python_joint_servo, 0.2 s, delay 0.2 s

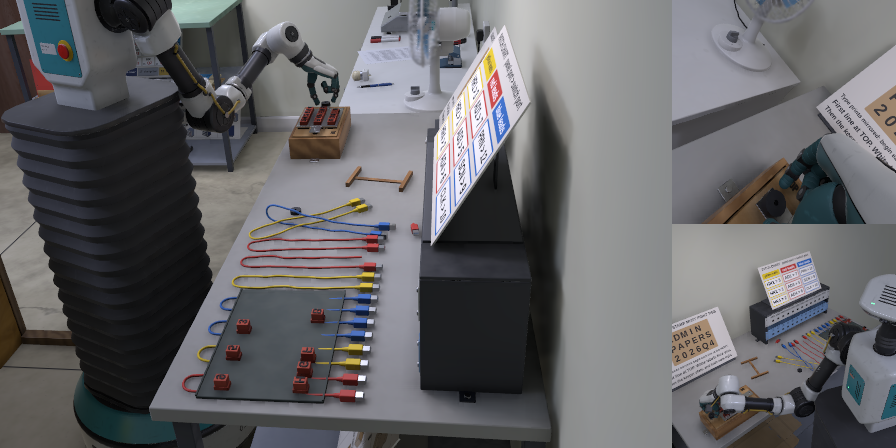R joints 22 1 94 -24 -88 39, 523 -311 931, 0 0 -100, 71 -70 0, 19, tips 15 23 125, 15 71 125, 7 44 74, -10 40 66, -21 40 58. Torso joints 403. Base. Camera -1095 -1350 1570, 74 47 -48, 51 -86 -7
arm.servo_j([0.390, 0.025, 1.640, -0.414, -1.532, 0.684])
arm.gripper.move(0.019)
arm.move_thumb(0.015, 0.023, 0.125)
arm.move_index(0.015, 0.071, 0.125)
arm.move_middle(0.007, 0.044, 0.074)
arm.move_ring(-0.010, 0.040, 0.066)
arm.move_little(-0.021, 0.040, 0.058)
torso.move(0.403)
base.move(0.000, 0.000, 0.000)

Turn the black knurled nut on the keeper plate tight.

arm.servo_j([0.331, 0.140, 1.745, -0.092, -1.458, 0.364])
arm.move_little(-0.021, 0.039, 0.059)
